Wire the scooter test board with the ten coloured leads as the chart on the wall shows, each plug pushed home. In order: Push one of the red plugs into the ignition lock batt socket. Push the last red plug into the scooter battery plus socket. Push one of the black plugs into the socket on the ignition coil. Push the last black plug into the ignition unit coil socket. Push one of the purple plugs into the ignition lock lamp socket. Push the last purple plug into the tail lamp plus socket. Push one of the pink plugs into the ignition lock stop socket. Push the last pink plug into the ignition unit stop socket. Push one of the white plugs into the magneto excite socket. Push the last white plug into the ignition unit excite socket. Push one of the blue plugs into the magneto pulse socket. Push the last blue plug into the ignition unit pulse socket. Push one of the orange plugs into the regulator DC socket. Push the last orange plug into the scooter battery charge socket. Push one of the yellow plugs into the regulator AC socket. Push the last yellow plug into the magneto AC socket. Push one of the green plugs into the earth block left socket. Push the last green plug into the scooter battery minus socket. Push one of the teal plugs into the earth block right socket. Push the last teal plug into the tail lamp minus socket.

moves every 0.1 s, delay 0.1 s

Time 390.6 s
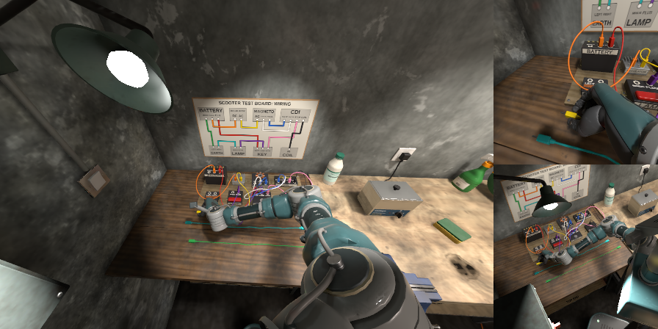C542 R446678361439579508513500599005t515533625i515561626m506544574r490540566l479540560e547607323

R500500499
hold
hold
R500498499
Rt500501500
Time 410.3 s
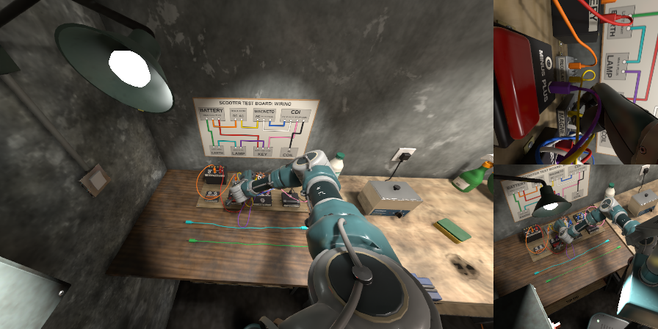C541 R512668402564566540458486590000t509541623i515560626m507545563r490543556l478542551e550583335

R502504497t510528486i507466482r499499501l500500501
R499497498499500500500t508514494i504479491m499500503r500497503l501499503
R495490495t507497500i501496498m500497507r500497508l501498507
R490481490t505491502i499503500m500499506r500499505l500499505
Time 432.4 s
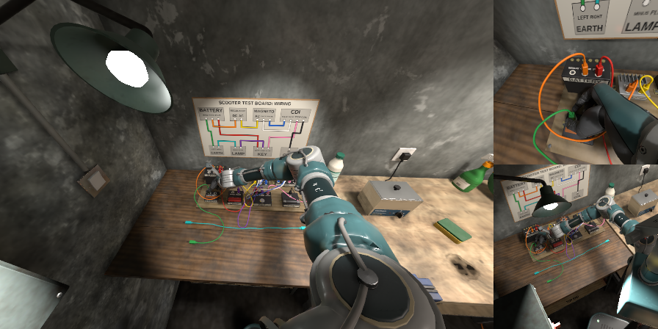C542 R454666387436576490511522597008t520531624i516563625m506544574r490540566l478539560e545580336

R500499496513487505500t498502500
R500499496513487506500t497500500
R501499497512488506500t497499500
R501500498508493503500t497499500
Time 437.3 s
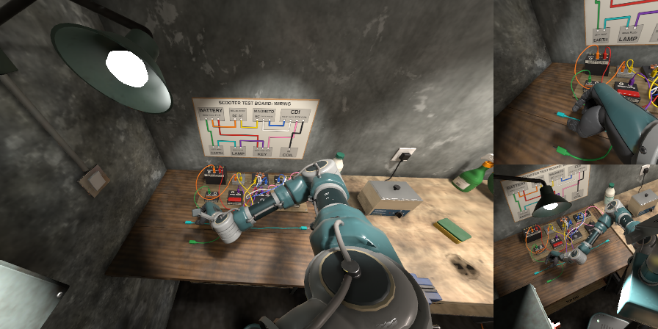C542 R451658338432574503504500600007t515531624i515563625m506543574r490540566l478539560e557588331

R495530466500502499500e490536484
R495522470500502499500e493531484
R496516475
R498509486
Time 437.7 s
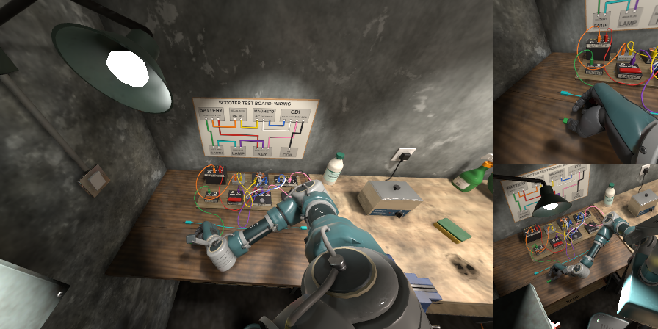C541 R449670325433574504507501600007t515531624i515563625m506543574r490540566l478539560e551604325

R499503495
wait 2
R500499498
R499500499
R496506503
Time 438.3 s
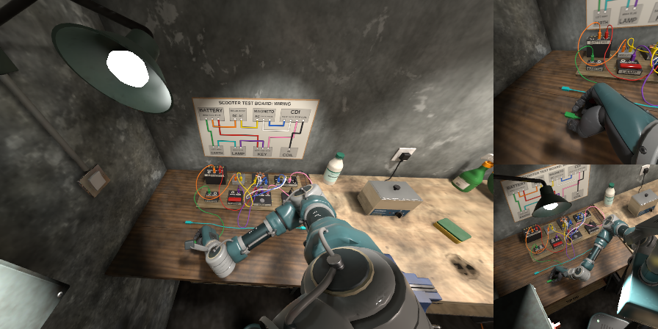C541 R448671323433574505508501600007t515531624i515562625m506543574r490540566l478539560e550606323

R492511507501501500500e495508495
R493513506e497511492
R497513502e500510492
R500508499
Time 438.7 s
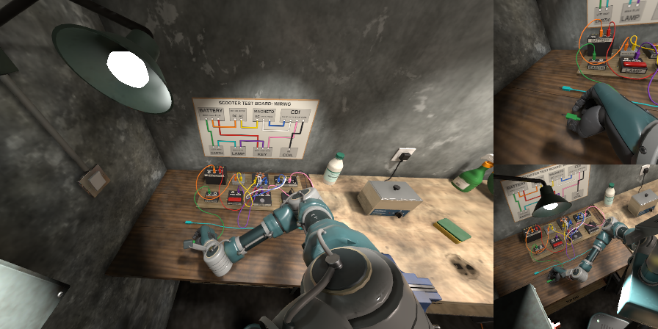C541 R446676326434574506508500600007t515531624i515563625m506543574r490540566l478539560e549610320

hold
hold
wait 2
R499499499
R499499500
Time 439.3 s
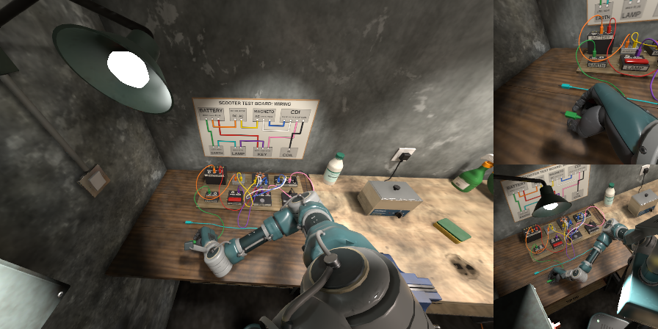C541 R446677326433574506508500600007t515531624i515563625m506543574r490540566l478539560e549611320

hold
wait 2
R500501498
R501501498
hold
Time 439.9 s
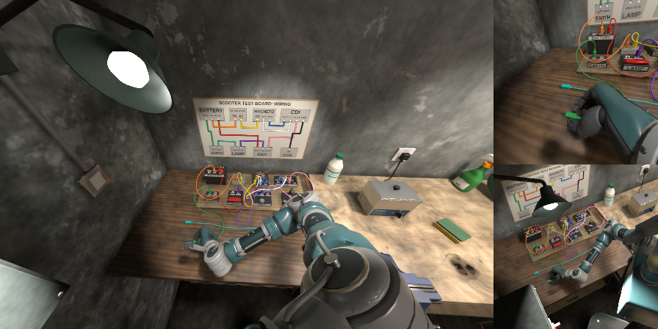C541 R446678326433574506508500600007t515531624i515563625m506543574r490540566l478539560e549611320

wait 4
Rt500501500
hold
hold
R499499499
R499498499
hold
Rt500499500
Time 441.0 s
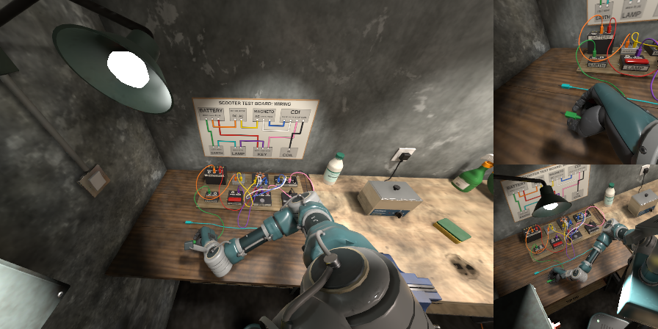C541 R446677326433574506508500600006t515532624i515563625m506543574r490540566l478539560e549611320

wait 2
Rt500505500i501495500
hold
Rt500505500i501495500
Rt500501500i500499500
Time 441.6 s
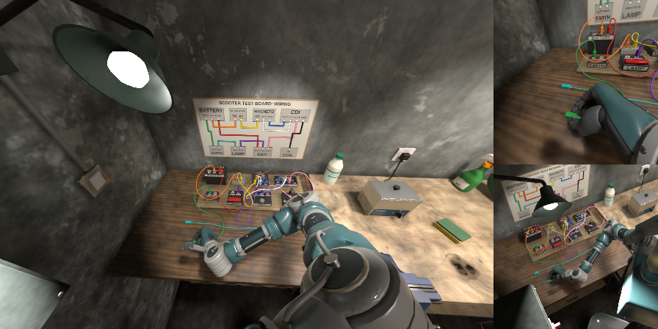C541 R446677326433574506508500600002t515534625i516559626m506543574r490540566l478539560e549611320

Rt501510496i502489496m500500498r500500499l501501499
Rt502520492i503480491m500500497r500500497l501500497
Rt503526489i505474488m500500497l501500497
Ri505476489m500500497r500500497
Rm500500497r500500497l501500497
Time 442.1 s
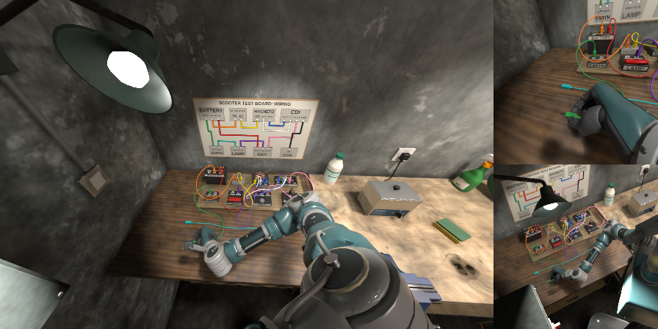C541 R446677326433574506508500600000t515536624i516557625m507543571r490540563l479539557e549611320

Rm500500497
Rm500500497r500500497l500500498
Rm500500497r500501497l500500498
R500494499
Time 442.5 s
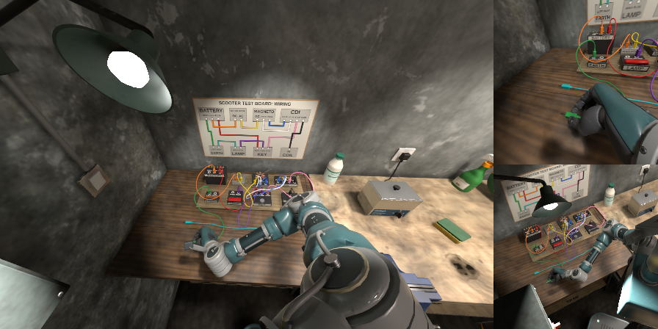C541 R446677326433574506508500600000t515536624i516557625m507544568r490540560l479539554e549611320

R500485500500499498500m500500497r500501498l500501498
R499473502500498494500
R498464502500496488500e496478517
R498459503500495484500m500501498r500501499l500501499e491473521
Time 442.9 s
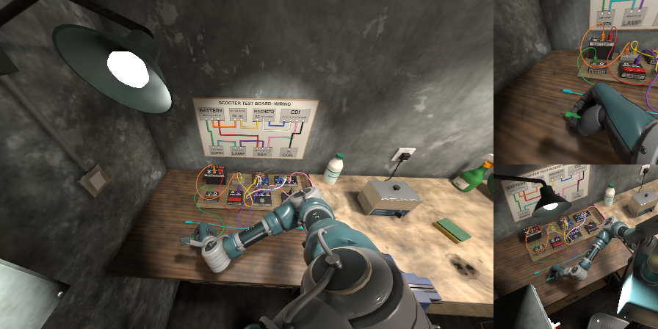C541 R446667327440580504505499600000t515536624i516557625m507544564r490541557l479540552e549606324

R497456504500494483500e488472520
R497457508500494482500e487472518
R498459514501494482500r499501499l500501499e487471516
R498463520502494482500e487471515
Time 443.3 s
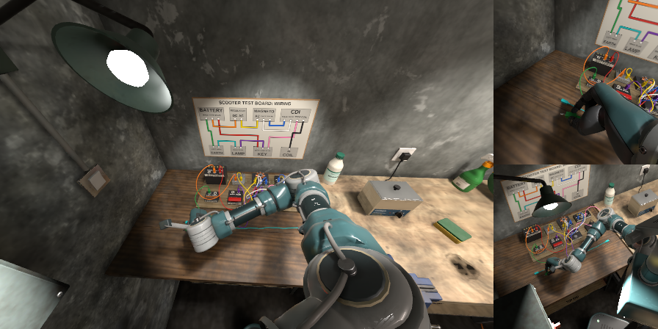C541 R446650331462593500496499600000t515536624i516557625m507545563r490542556l478541551e543594332

R499468526502494482500
R499473531503494483500
R498476533504494483500
R499478534504494483500
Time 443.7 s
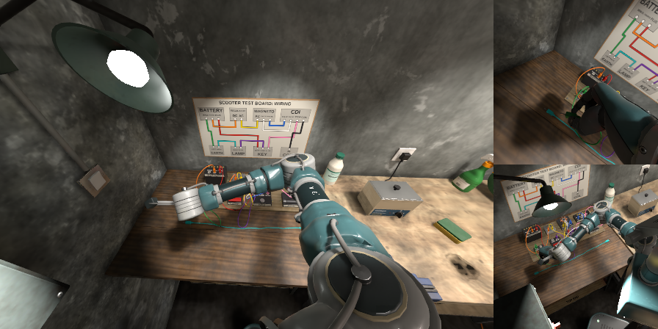C542 R447640342484599501488497599000t515536624i516557625m507545563r490542556l478542551e539585336

R499479534504494483500
R499481535505494483500
R499483536506494483500e482482504
R500486537507494484500e483483503
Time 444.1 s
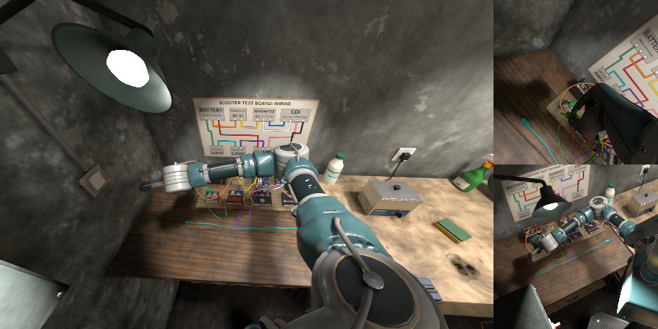C542 R447631358509599506478496597000t515536624i516557625m507545563r490542556l478542551e533577338

R499490537507494484500e483486502
R500495537508493484500e482489501
R500498538508493484500
R500499538509494485500
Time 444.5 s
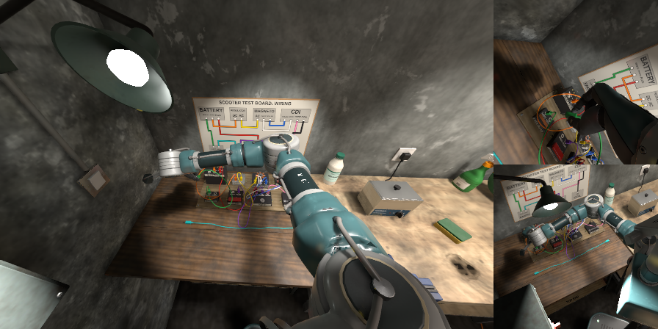C542 R449628377534592520466493594000t515536624i516557625m507545563r490542556l478542551e524570339

R500500538509494485500
R500501537509493485500
R501503537510493486500
R501507535510493486500
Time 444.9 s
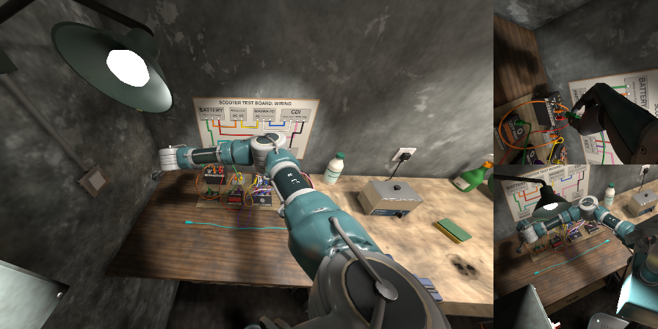C542 R450628395550579534455490589000t515536624i516557625m507545563r490542556l478542551e516570338

R501515532510493487500
R500521525508494490500
R500525515
R500519507
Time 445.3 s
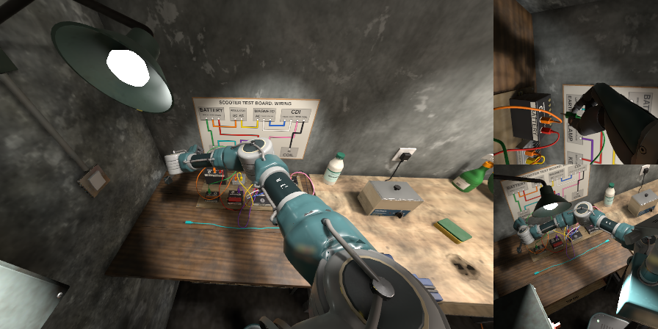C542 R450636407558567546447488584000t515536624i516557625m507545563r490542556l478542551e509575335

R501509501
hold
R500500497
hold
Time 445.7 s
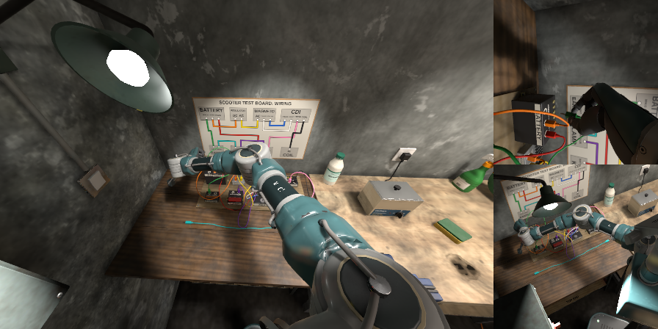C542 R450638408558567546447488584000t515536624i516557625m507545563r490542556l478542551e508576335

hold
hold
hold
hold
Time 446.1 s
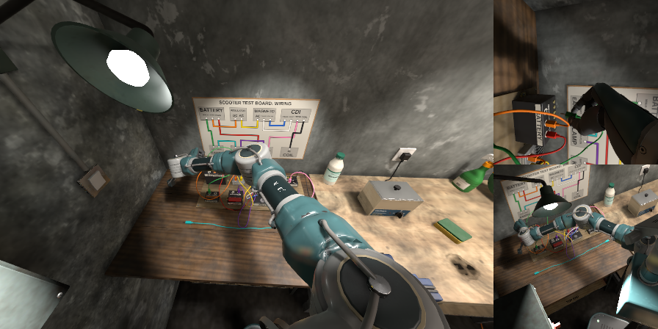C542 R450638407558567546447488584000t515536624i516557625m507545563r490542556l478542551e508576335

hold
R500499498
hold
hold
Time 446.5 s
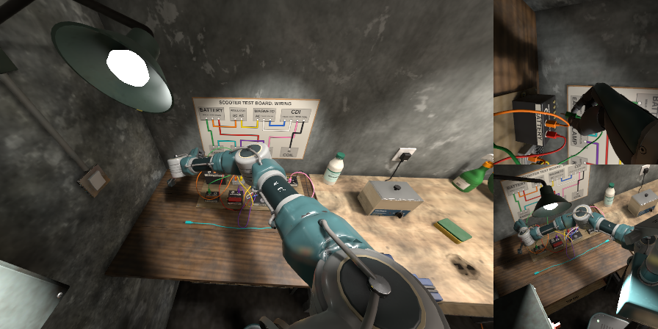C542 R450638407558567546447488584000t515536624i516557625m507545563r490542556l478542551e508577335

hold
hold
hold
R499506499499500498500e491502496
R498514499498500496500e485506493
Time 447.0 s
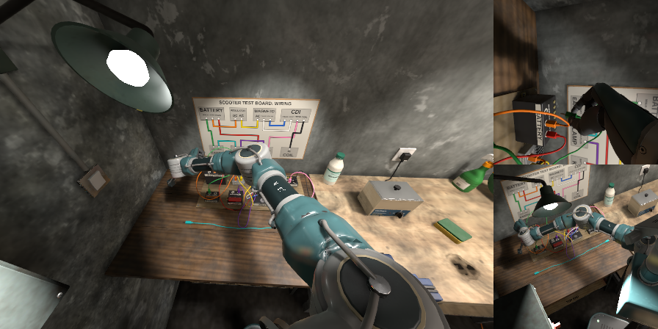C542 R450638407558567546447488584000t515536624i516557625m507545563r490542556l478542551e508577335

R498518499498500496500t503526489i505475488r500501500
R498518499498500496500
R499512499
R500507498
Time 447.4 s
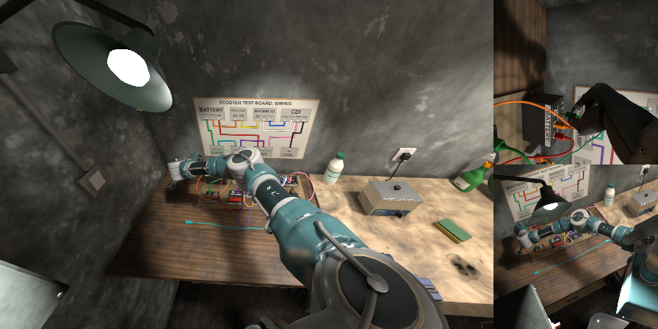C542 R449646408562565544447494584000t515536624i516557625m507545563r490543556l478542551e502581331

R501504498
R501504498
R500503498
hold
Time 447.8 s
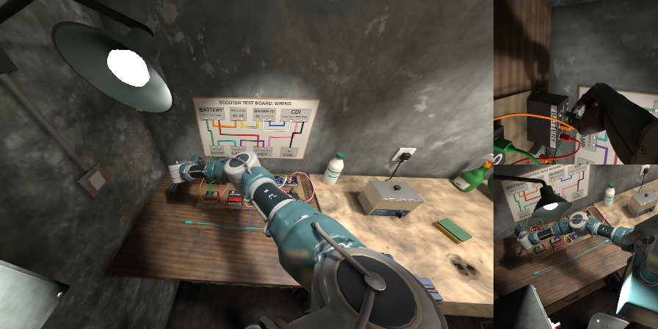C542 R449648408562565544447494584000t515536624i516557625m507545563r490543556l478542551e501582331

hold
hold
hold
hold
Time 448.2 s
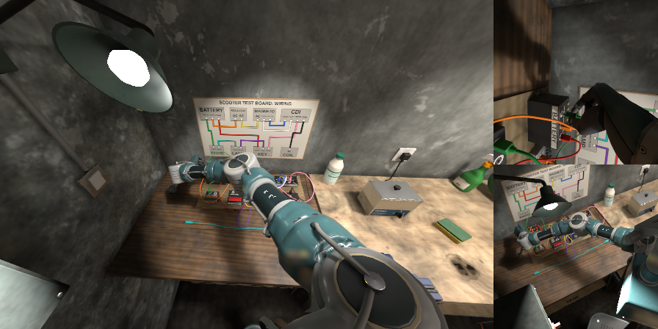C542 R449649408562565544447494584000t515536624i516557625m507545563r490543556l478542551e501582331

hold
hold
hold
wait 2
R502504499499500500500t504530486i506471485
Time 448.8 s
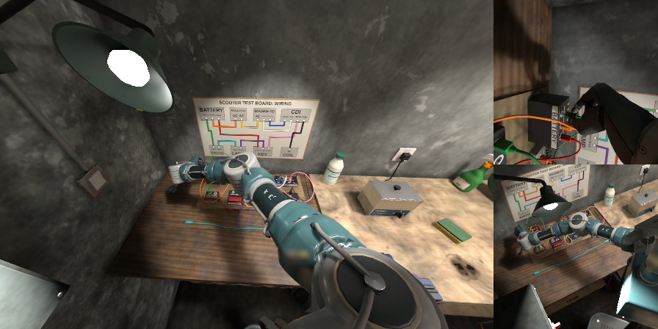C542 R449649408562565544447494584000t515536624i516557625m507545563r490543556l478542551e501582331

R503508499t505533483i507468482
R505511498t505534483i507467482
R506513497
R507515496i507466481
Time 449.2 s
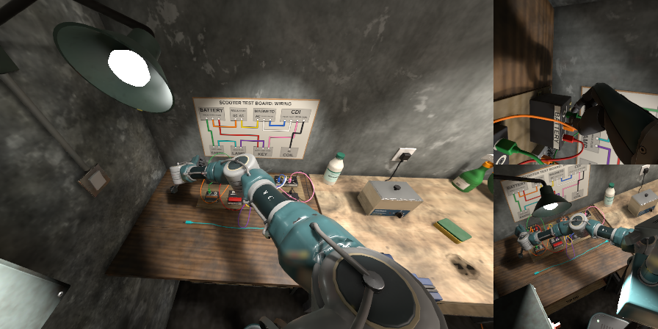C541 R450650408562566544447494584000t514537623i516557625m507545563r490543556l478542551e501583331

R507517496
R507516498
hold
R507511498
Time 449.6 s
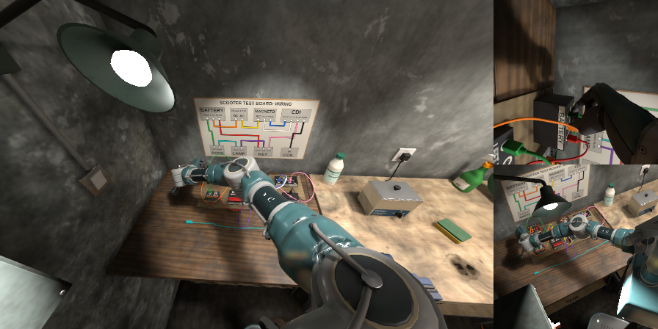C541 R450653408561565544446493584000t511539623i516559626m507545563r490543556l478542551e501585331

hold
hold
hold
hold
R504504498t508530485i507465481l500500501
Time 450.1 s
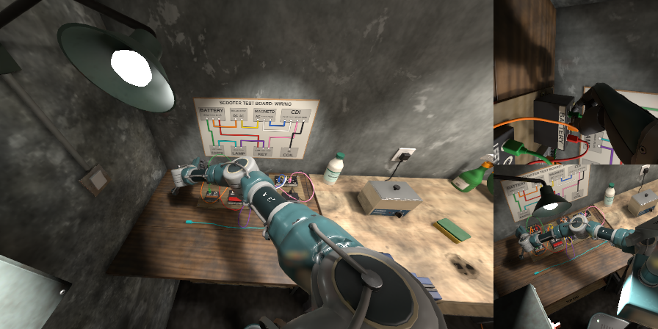C541 R450653408561565545446493584000t511540622i516559626m507545563r490543556l478542551e501585331

R501497498500500500500t507520492i505475489m500500502r500499502l501499503
R496490494t504502499i501492497m500497506r500499503l501497504
R492480490t503493501i500503499m499500507r500498505l500499505
R490463487500501500500t503492501i500503499m500500505r500499504l500499504e499479506
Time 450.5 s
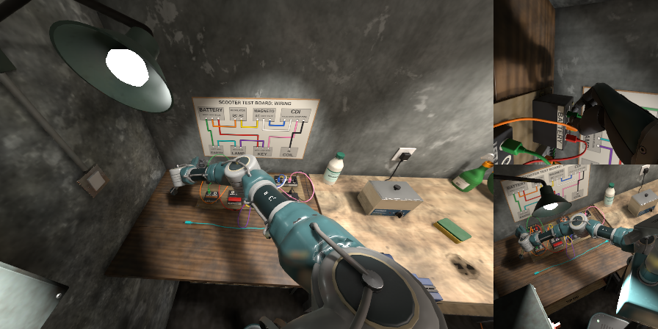C542 R449651406561566544446494584000t514538623i515560626m507543567r490542559l478540554e501584330

R494450486500503500500i500503500m500500503e502472509
R506449488499505500500t500497501m500500502r500500502l501500502
R519454488499506500500m500500502r500500502
R533466483499506500500m500500502r500500502l501500502
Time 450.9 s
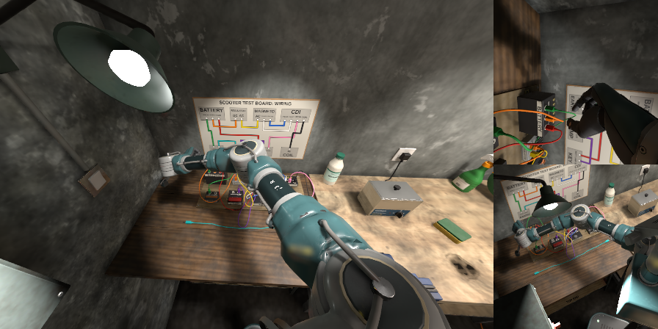C541 R449632402563566541450494586008t515530624i516563625m507544571r490541563l478539558e505573335

R543480477499506500500m500500502r500500502
R549491473499506499500m500500502e542490509
R550497472499507499500r500499501
R549500472499507500500r500499501
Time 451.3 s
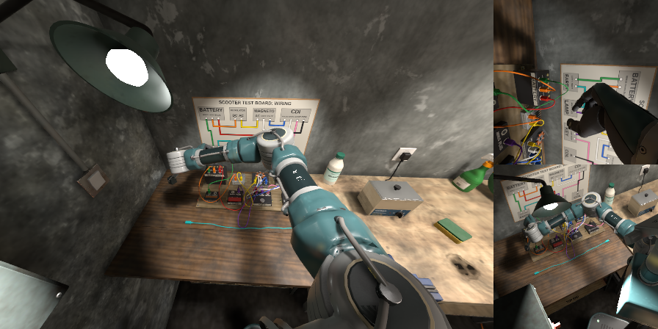C542 R469623391566566534458495591008t515531625i516563625m507543574r490541565l479539559e527566340

R549501472499507500500
R550501472499506500500
R550500472498506500500e540496496
R550500472498507500500
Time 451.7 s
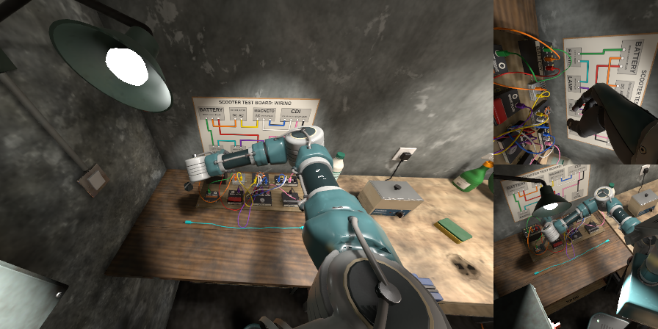C542 R490623379568568528466496594008t515531625i516563625m507543574r490540566l479539559e545565339

R549500472499507499500
R549501472499507499500
R550501473499507500500
R550503473499507500500e540496484
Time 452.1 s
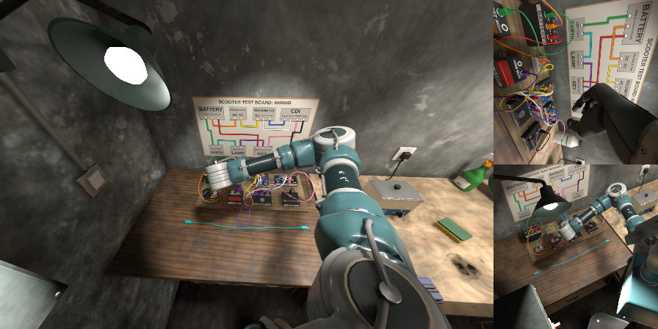C542 R511623367571568520475497597008t515531625i516563625m507543574r490540566l479539559e563564334

R549507473499506500500
R547514473499506500500
R545521474499506500500
R542527477499506500500
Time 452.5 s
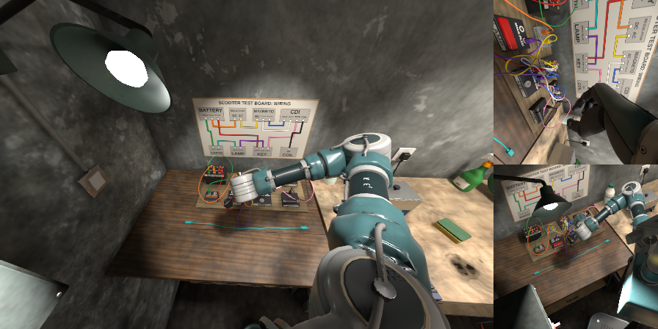C541 R529628358571568514483498598008t515531625i516563625m507543574r490540566l479539559e575565328

R539532478499506500500
R535537480499506500500
R533540481499507500500
R531543483500506500500
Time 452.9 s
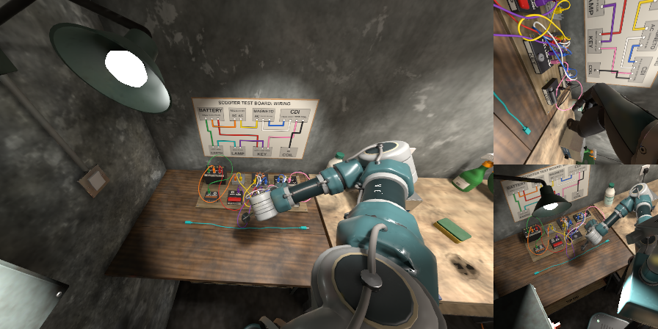C541 R547645348572569505493500600008t515531625i516563625m507543574r490540566l479539559e584567321

R528544484500506500500
R524543486499506501500e494509503
R520540488499505501500
R516533491500504500500
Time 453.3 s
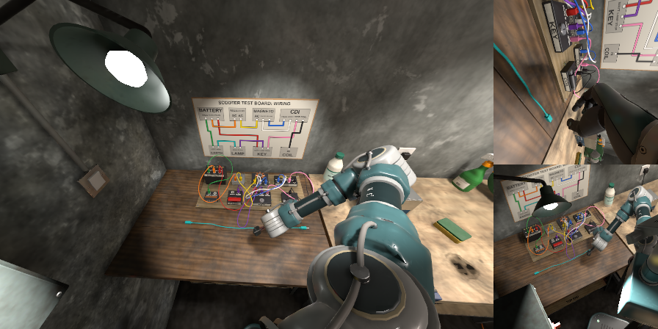C541 R557662342572569500500500600008t515531625i516563625m507543574r490540566l479539559e583570321

R512526492
R506515495500501501500
hold
hold
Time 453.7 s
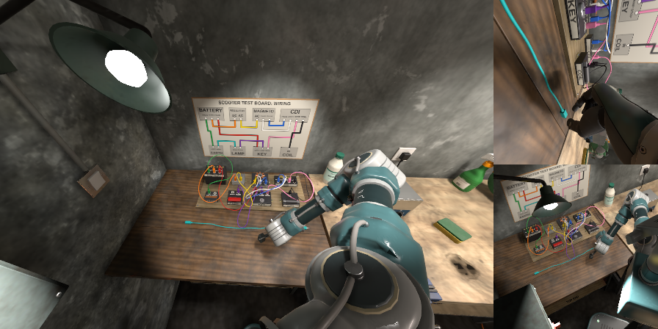C542 R561671340572569497503500600008t515531625i516563625m507543574r490540566l479539559e580574322

hold
hold
R500499499
hold
R500499499
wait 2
R504507501
R508514502
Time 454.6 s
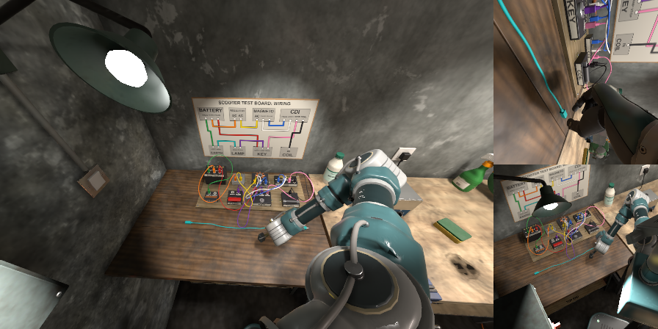C541 R561671340572570497503500600008t515531625i516563625m507543574r490540566l479539559e581574322

R507515501500500499500
R504513500
R501507499
R500502499
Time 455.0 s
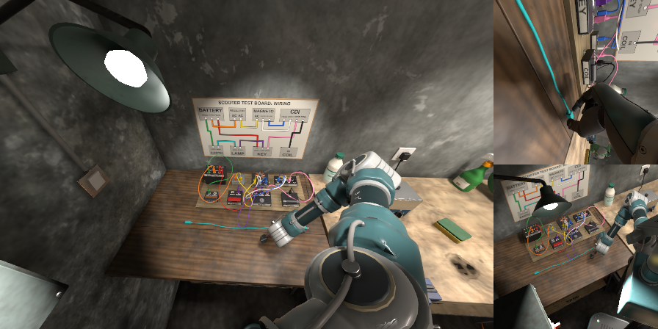C542 R564677341572569497503500600008t515531625i516563625m507543574r490540566l479539559e579577323

hold
hold
R499499498
hold
hold
R500499499
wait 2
Rt500506500i500496500
hold
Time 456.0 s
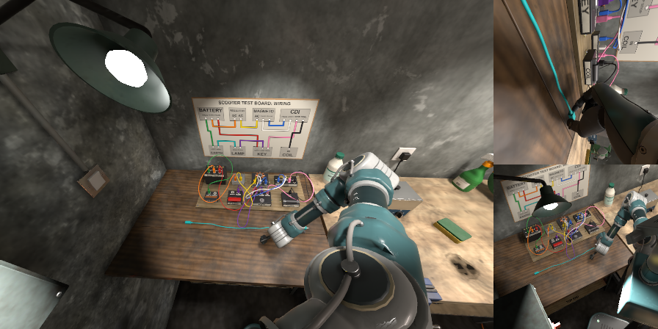C541 R564677341572569497503500600007t515531625i516563625m507543574r490540566l479539559e579577323

Rt500506500i500495500
Rt500501500
Rt501510497i502490497m500500499r500500499l500500499
Rt502521492i503481492m500500497r500500497l500500497
Rt503528487i505474487
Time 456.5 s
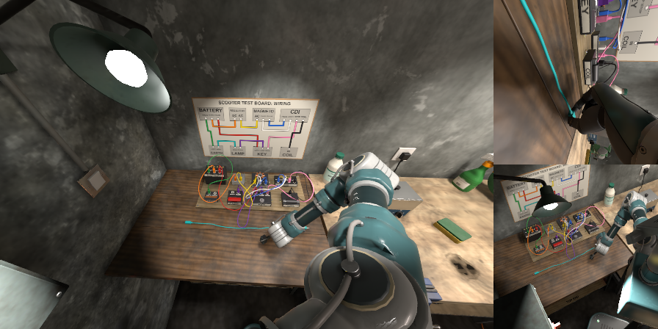C541 R564677341572569497503500600001t515536625i516559626m507543574r490540566l479539559e579577323

Rm500500497r500500497l501500497
Rt503528487i505474487m500500497r500500497
Rm500500497l501501498
Rt504527488i505473487m500500497r500500497l500501498
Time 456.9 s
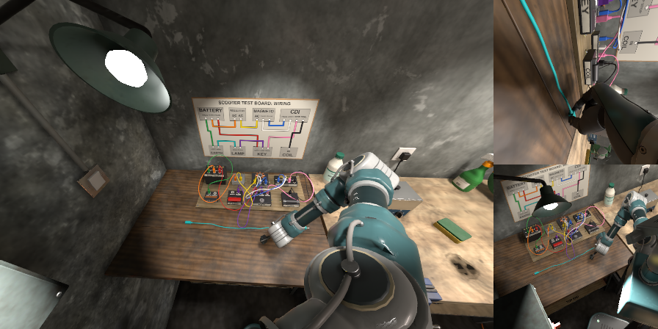C541 R564677341572569497503500600000t515537624i516558625m507544570r490540561l479539555e579577323

hold
R499493499500500501500m500500497r500501497l500500498
R499484499500500502500
R499472499501500505500m500500497l500501498
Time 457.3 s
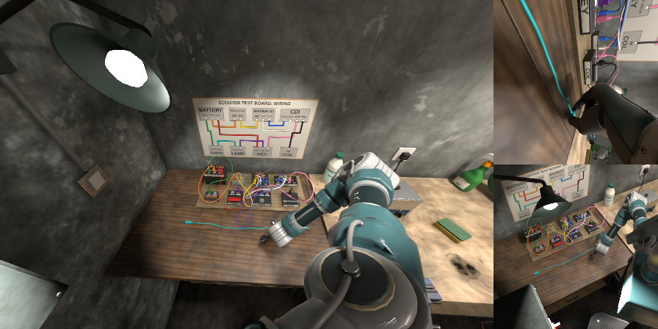C542 R564677341572569497503500600000t515537624i516558625m507544567r490540558l479540553e579576323

R499461499501500510500
R497452500500500514500m500501498r500501499
R494448502500500515500
R485449506501500516500
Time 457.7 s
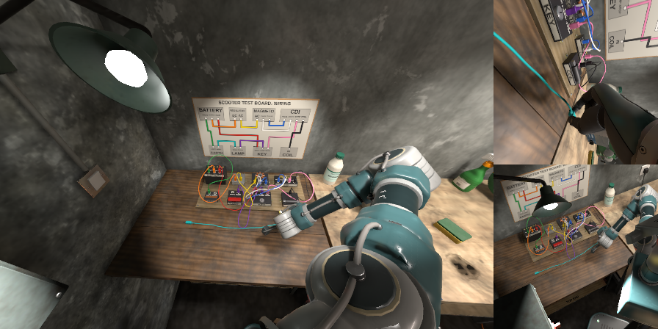C542 R562659342560580497504501600000t515537624i516558625m507545564r490541557l478541551e596562310

R475455511501500516500r499501499
R466464515501500517500
R460472518501500517500
R457476519501500516500
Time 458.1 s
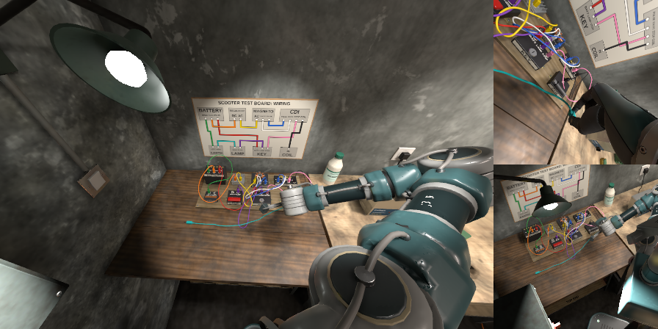C541 R552643347541591499504500600000t515537624i516558625m507545563r490542556l478541551e601557303

R456477520501500516500
R457478520501500517500
R457479519501499517500
R456482519501499517500
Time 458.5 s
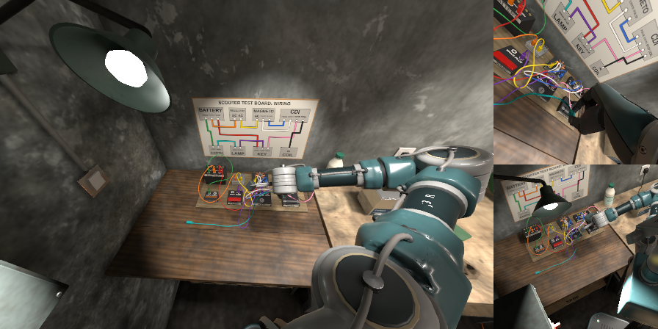C541 R531633357515599500504500600000t515537624i516558625m507545563r490542556l478541551e598559307

R454486520501500517500
R453491521501500517500
R453496521501500516500
R454499520501500516500e480503520
